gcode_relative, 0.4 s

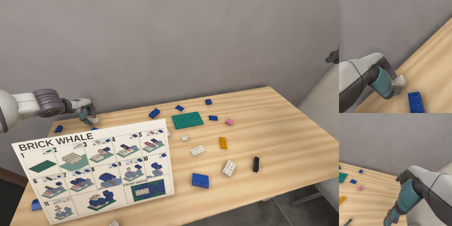R 655 -397 404, 0 0 -100, 100 0 0, 119, tips 21 -14 152, 30 130 154, 6 130 155. L 637 518 28, 1 0 -100, -99 -16 -1, 13, tips 22 -34 153, 23 -80 155, 9 -54 91. Base. Head 11 46. Camera 226 15 595, 68 13 -72, 19 -98 0

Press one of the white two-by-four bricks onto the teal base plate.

T2 G91 G1 X0.6 Y-2.9 Z22.7 A0.0 B0.0 C-1.3 S0.3
T2 M100 (thumb) 0.3 -4.3 -0.8
T2 M100 (index) 0.5 3.0 -1.3
T2 M100 (middle) 0.1 -0.5 -4.9
